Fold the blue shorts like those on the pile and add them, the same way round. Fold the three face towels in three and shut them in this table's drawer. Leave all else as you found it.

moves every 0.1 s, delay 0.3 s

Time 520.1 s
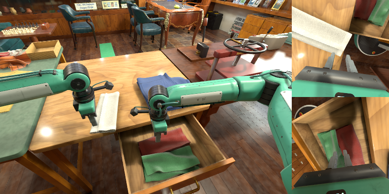C542 R510633329502599486486514598020e601566333 L445615337500600500532500405037e364556292 E492542

hold
R499495499500502500503 L497497502500503500500
R498491499500504500500 L493496505500507500500
R495487499501506500500 L489494509500512500500
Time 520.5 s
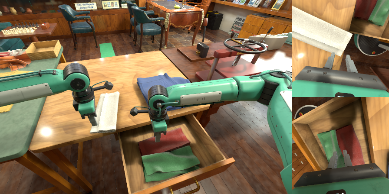C542 R511634329502599486486514598020e602566332 L445615337500600500532500405037e364556292 E492542

R494484499501508499500 L488492511500515500497
R492482499501509499500 L488491513500516500500
R490482499501510499500 L488492514501516500500
R488484499501510500500 L489493514501516500500
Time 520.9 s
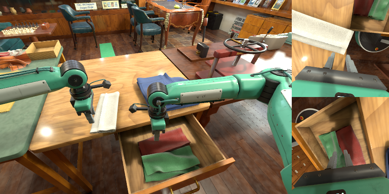C542 R509629328502599486494514599023e601564333 L441613340500600499516499401035e363555291 E492542

R488485500501509500500 L490494514500516501500
R487485500501509499500 L492494515500517501500
R486486500501509499500 L493494515501517500500e504497504
R485487500500509500500 L493496515501516500500e504497504
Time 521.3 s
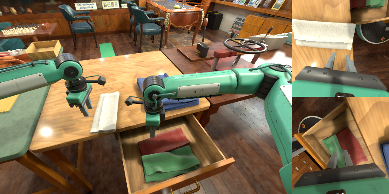C542 R504622329500599488509512599023e597560335 L436610347500600500492499400034e363555290 E492542

R485488500500510500500 L494497516500516500500
R485489501501511499500 L496498516500516500500
R484490501502512499500 L497498515500516500500
R482491501502514499500 L498499515501516500500
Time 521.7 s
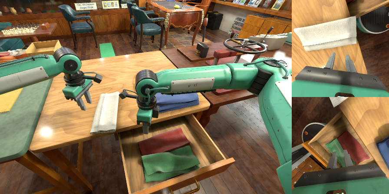C542 R498616329500599488523512597023e591558337 L433609354500600500467500406034e364554292 E492542

R480492502501516500503 L499499516501516501497
R478492503501516500500 L501499517501516501500
R477492504502516499500e477490504 L503499518500517500500
R475492505502516499500 L504499518500517500500e513500512
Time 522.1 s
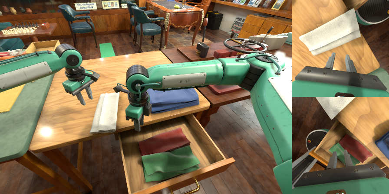C542 R490613330499600490543509590026e584555339 L432609361500600500445500416034e367554295 E492542

R474492505501516499500 L504498518501516500500e514496512
R474492505501516499500 L505498519501516500500
R474494505502516499500 L505499518500516500500
R474493506502517500500 L506498517500516500500
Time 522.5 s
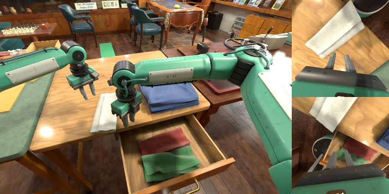C542 R479610332498600492563507577026e573551340 L433609369500600500426500433031e372554299 E492542

R476495505502516500500 L506499515501516501497
R478495505502516499500 L507499514501516501497
R479496505502516499500 L507499513501516500500
R481497505501516499500 L506499512500516500500
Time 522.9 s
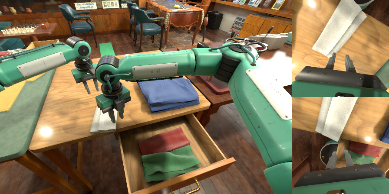C543 R467606334498600495580505560026e562548341 L435608377500600500412500452028e378554304 E492542

R481499505501516499500 L506499511500515500500
R478502506502516500500 L509502512501512500500
R474505507502516500500 L511506514501510500500
R475510508502516499500 L511510513500509500500
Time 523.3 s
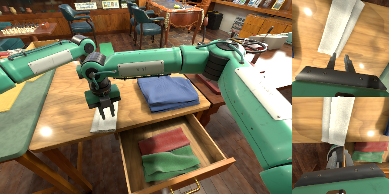C543 R457606337499600497593502536026e552546340 L438608384500600500403500477028e383554307 E492542

R479514507502516499500 L510512510500509500500e516504509
R487514504501513500500 L507511506501507500500
R494511502501509500500 L506508503501505500500
R499506501501505500500
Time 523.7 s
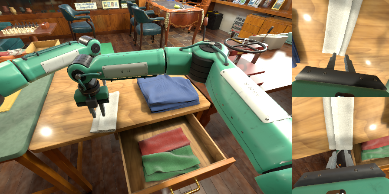C543 R448610340500600499599500515026e541548338 L442613388500600499401500489028e390556311 E492542

L502500500
hold
L501499499
hold
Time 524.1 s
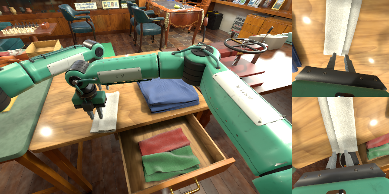C543 R446614341500600500600500506026e539550338 L443615390500600500400500493028e391557312 E492542

R501502499 L501502499500500501500
R501506499 L500506499
R501510499500500501500 L500510500
R500513499500500501503 L500513500500500501500
R501515500500500501500 L501515500
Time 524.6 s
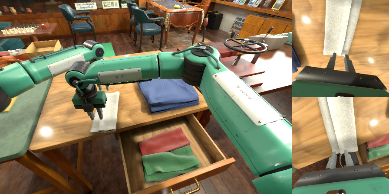C543 R446616341500600500600500507026e539550338 L443617390500600500400500493028e391558312 E492542

R501515499 L501515499500500501500
R501514499 L500514499
R500514499 L500514499
R501511499 L501511499
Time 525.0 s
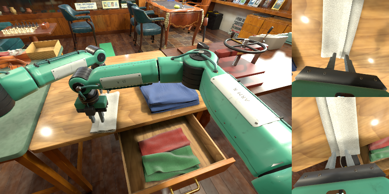C543 R446621341499600500600501506029e539554339 L443623390499600500400499493028e392561312 E492542

R501508499 L501507499
L501503499
hold
R501499499
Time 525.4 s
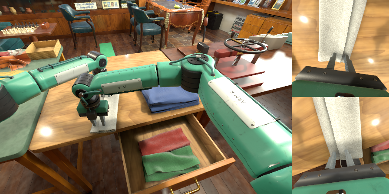C543 R446627341499600500600501506029e539557339 L443628390498600500400498493028e392564312 E492542

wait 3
R501500499 L500500499
hold
R501500499 L501501499
R501500500 L501501499
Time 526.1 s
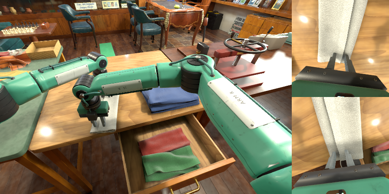C543 R446627341499600500600501507029e539557339 L442629390498600500400498493028e392565312 E492542

hold
R501500499 L501500499
R501501499 L501501499
hold
